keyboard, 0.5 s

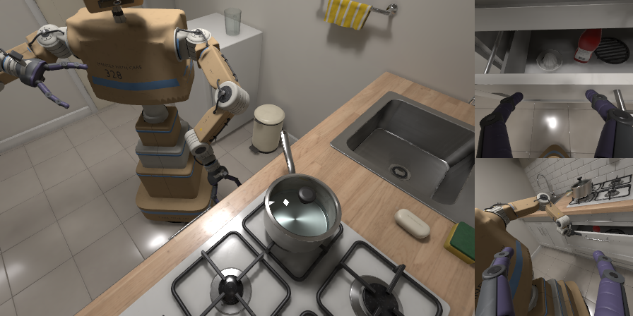R -531 418 655, 93 35 -7, -22 40 -89, 126, tips 0 -74 146, 0 74 147. L -22 836 483, 45 78 -44, -70 1 -71, 103, tips 0 60 146, 0 -59 147. Camera 1065, 1 77 64, 100 -1 0

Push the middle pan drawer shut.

R> d1 L> d49 s53 k3 e2 l3
